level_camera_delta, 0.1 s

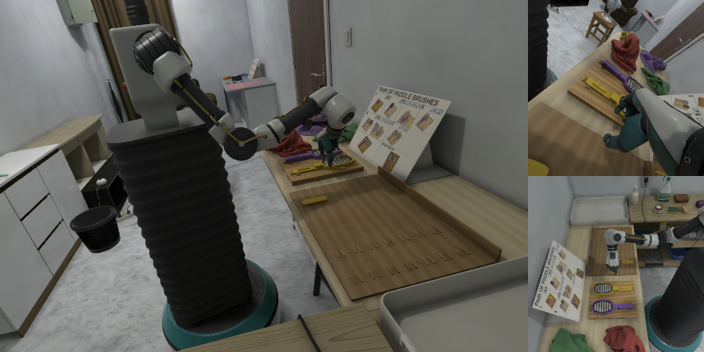R 166 422 970, 1 100 0, -19 0 98, 29, tips 15 16 124, 15 77 125, 7 43 74, -10 40 66, -21 39 59. Base. Camera 525, -6 42 90, 99 14 0

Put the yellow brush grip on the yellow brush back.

R467503438500500501496t500504499i501495499m500500500r500500499l500500500 B500500500
